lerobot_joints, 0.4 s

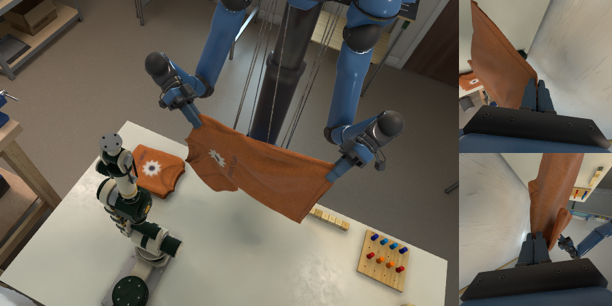R joints 20 19 128 72 -101 -62, 517 -156 1293, 45 83 -33, -85 29 -45, 6. L joints 28 19 136 51 -106 -80, 527 262 1282, 73 -46 -51, 64 22 73, 7. Torso joints 790. Base. Camera 1089 83 2103, -53 -12 -84, -36 93 9
{"right_j1.pos": 20.4, "right_j2.pos": 18.6, "right_j3.pos": 127.7, "right_j4.pos": 72.4, "right_j5.pos": -101.5, "right_j6.pos": -62.3, "right_grip.pos": 7, "left_j1.pos": 27.7, "left_j2.pos": 18.8, "left_j3.pos": 136.2, "left_j4.pos": 50.7, "left_j5.pos": -105.9, "left_j6.pos": -80.4, "left_grip.pos": 8, "t1.pos": 790.4, "forward.pos": 0.0, "left.pos": 0.0, "turn_left.pos": 0.0}

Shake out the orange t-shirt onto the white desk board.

{"right_j1.pos": 20.5, "right_j2.pos": 18.6, "right_j3.pos": 127.7, "right_j4.pos": 72.4, "right_j5.pos": -101.5, "right_j6.pos": -62.3, "right_grip.pos": 0, "left_j1.pos": 28.2, "left_j2.pos": 19.0, "left_j3.pos": 135.9, "left_j4.pos": 51.2, "left_j5.pos": -105.9, "left_j6.pos": -80.8, "left_grip.pos": 8, "t1.pos": 790.4, "forward.pos": 0.0, "left.pos": 0.0, "turn_left.pos": 0.0}
